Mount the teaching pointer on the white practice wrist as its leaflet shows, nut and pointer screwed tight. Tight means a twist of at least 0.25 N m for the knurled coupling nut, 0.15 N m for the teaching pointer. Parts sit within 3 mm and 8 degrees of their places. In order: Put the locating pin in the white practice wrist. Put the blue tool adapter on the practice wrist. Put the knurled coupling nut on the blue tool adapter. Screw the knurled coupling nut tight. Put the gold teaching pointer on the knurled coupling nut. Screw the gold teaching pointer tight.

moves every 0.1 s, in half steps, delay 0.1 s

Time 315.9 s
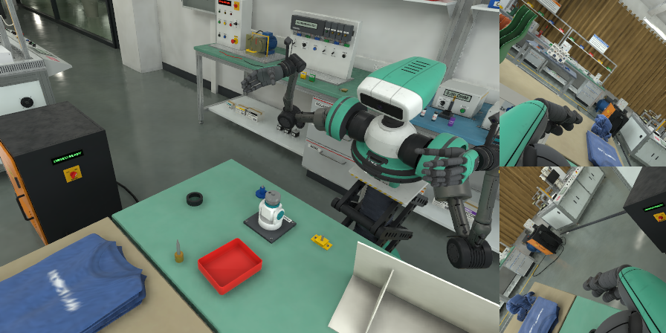C533 R511596543470518406408519533096t515488623i521606624m504606625r487607622l472604602e556661614 L614597418405515527529516594096t515512623i521394624m504394625r487393622l472396602e677679419

hold
R502494502 L502494502
R505480503e497488494 L505480503e511482504
R505462503498500502500e498474490 L505464503498500502500e519466513
R507448505e503458491 L507448505e523454516
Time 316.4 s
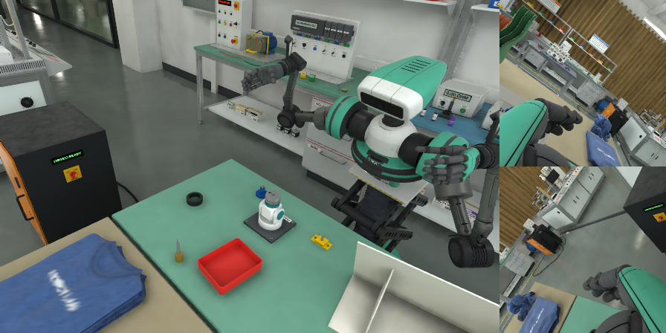C533 R511592543470517406408519533096t515488623i521606624m504606625r487607622l472604602e556658613 L614593419405514526529517594096t515512623i521394624m504394625r487393622l472396602e679675419

R505444503e501450496 L505444503e520446511
R502446502e502448498 L502446502e518444509
R500454498e504454497 L498454500e513454514
R498460498e508460497 L498460498e511460518
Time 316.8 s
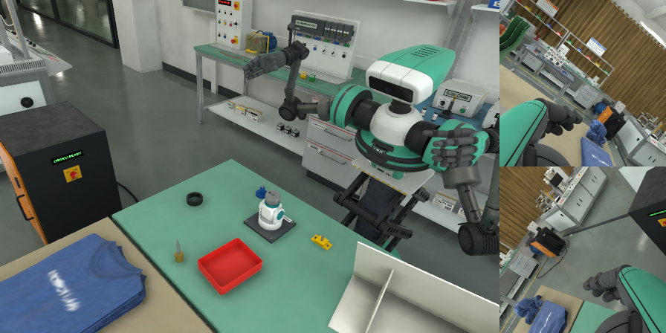C533 R512582544470517406408519533096t515488623i521606624m504606625r487607622l472604602e556650613 L615583419405514526529518594096t515512623i521394624m504394625r487393622l472396602e682666421

R498456500e508458497 L500456498e511456516
R500458500e508460497 L500458500e513458516
R500458500e505460495 L500458500e511456514
R500460498e505462495 L498462498e511458514
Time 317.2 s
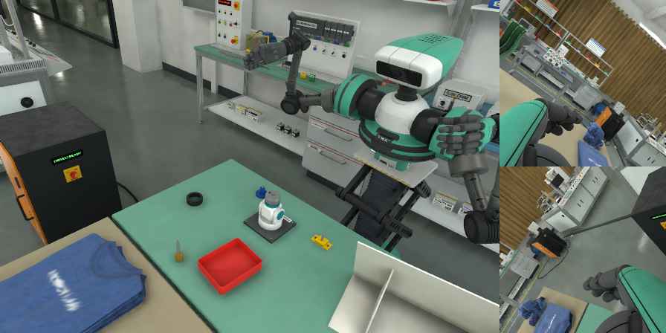C533 R512573544470517406408519533096t515488623i521606624m504606625r487607622l472604602e557641612 L615574419405514526529518594096t515512623i521394624m504394625r487393622l472396602e684657424

R497462496e503462493 L498462498e510460512
R497464496e502464489 L498464498e510460512
R498470498e504472485 L498470498502500498500e511466516
R498482498502500498500e505486481 L497484496e509478519
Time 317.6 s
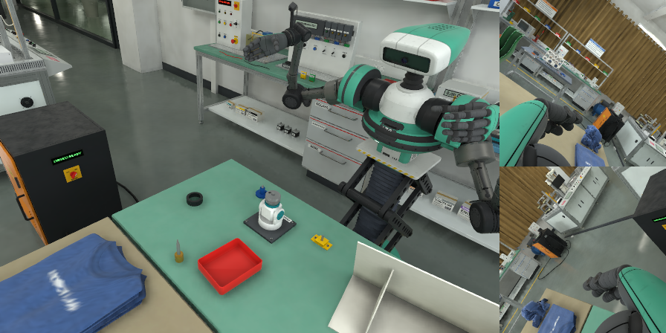C533 R512565543470517406408519533096t515488623i521606624m504606625r487607622l472604602e558633611 L614566419405514526529517594096t515512623i521394624m504394625r487393622l472396602e686649426

R498496498e501498484 L498496498e506492513
L498502498
hold
hold
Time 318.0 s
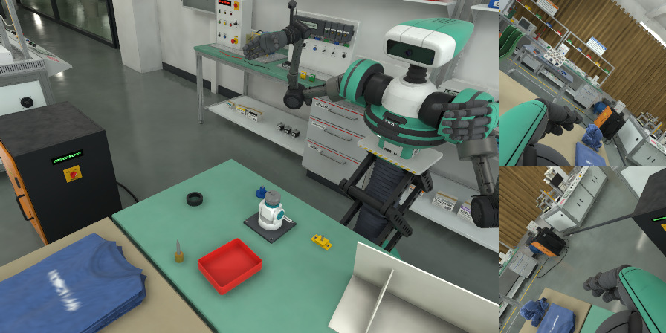C533 R511565543470518406408520534096t515488623i521606624m504606625r487607622l472604602e559632607 L614566418405515527529516594096t515512623i521394624m504394625r487393622l472396602e688647429

hold
B501499501
B506495504
B513490509
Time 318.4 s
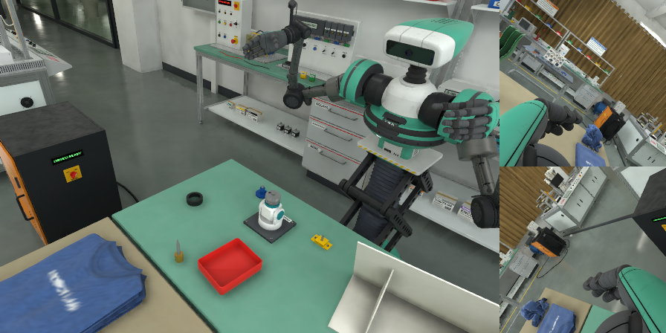C533 R511564543470518406408520533096t515488623i521606624m504606625r487607622l472604602e558631607 L614565418405515526529516594096t515512623i521394624m504394625r487393622l472396602e688646429

B520484515
B527479520
B533475524
B538472527
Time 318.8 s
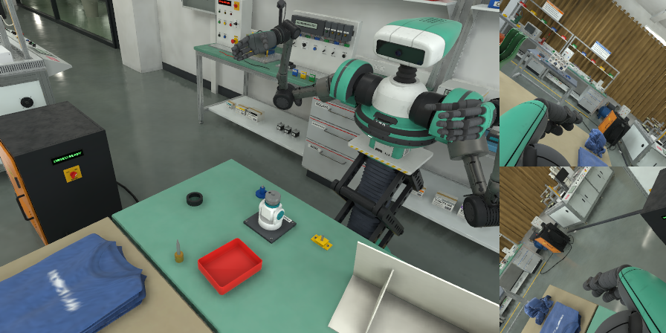C533 R499564536474518405406520529096t515488623i521606624m504606625r487607622l472604602e546631603 L608565416404515522524516596096t515512623i521394624m504394625r487393622l472396602e682646430

B541469530
B543467531
B544467532
B543468531
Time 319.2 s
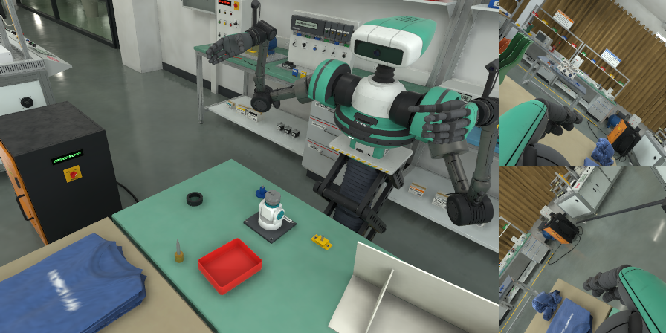C533 R478564521482518403404520521096t515488623i521606624m504606625r487607622l472604602e520631593 L597565411402515514516516597096t515512623i521394624m504394625r487393622l472396602e670646432

B541469529
B537472527
B532476524
B526480519
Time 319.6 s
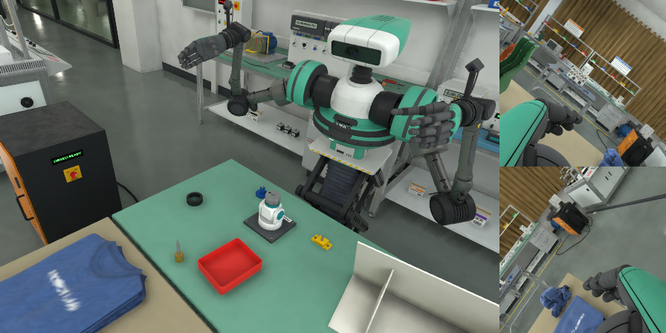C533 R458565504491518402403520512096t515488623i521606624m504606625r487607622l472604602e490631577 L586566405401515505507516598096t515512623i521394624m504394625r487393622l472396602e656646432

R506496501 B519485513
B512491508
hold
hold
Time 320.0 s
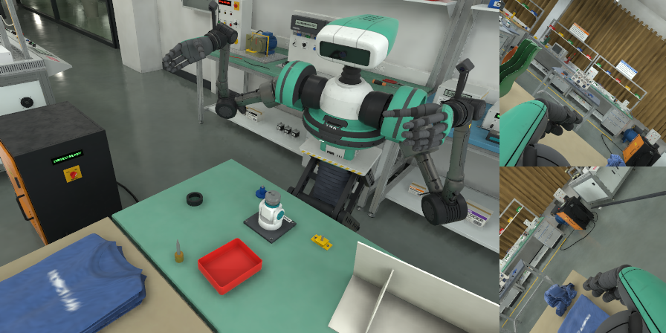C533 R451565498494518402402520510096t515488623i521606624m504606625r487607622l472604602e482631573 L582566403401515502505516599096t515512623i521394624m504394625r487393622l472396602e652646432

hold
hold
hold
hold
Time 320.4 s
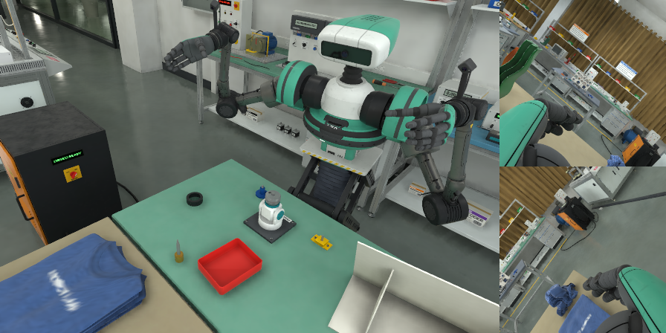C533 R452564498494518402402520510096t515488623i521606624m504606625r487607622l472604602e482631573 L583565403401515502504516599096t515512623i521394624m504394625r487393622l472396602e652646432

hold
hold
hold
hold
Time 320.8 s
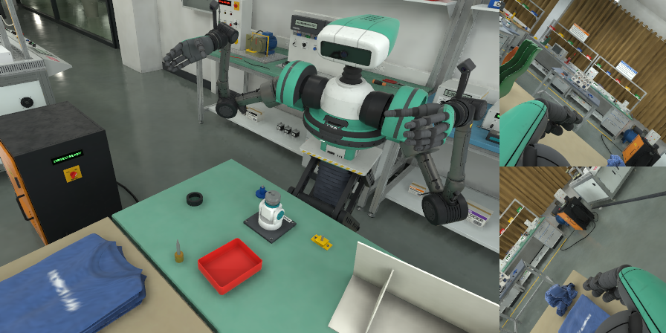C533 R452564498494518402402520510096t515488623i521606624m504606625r487607622l472604602e482631573 L583565403401515502505516599096t515512623i521394624m504394625r487393622l472396602e652646432

hold
Lm500503500
Li498500500m500520498r500513502l500503502
Li496500500m500547483r501546492l502524507
Li495500500m502555459r502561468l506556494
Lm503538455r502548450l507560465
